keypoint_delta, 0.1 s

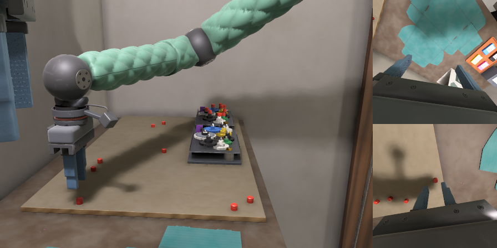R -226 285 621, -1 100 0, -8 0 -100, 32. L -149 60 274, 0 100 0, 34 0 -94, 110. Base. Camera 1153, 0 26 97, 100 0 0

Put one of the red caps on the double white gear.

R502520498 L500500500500500500500500500 B500500500
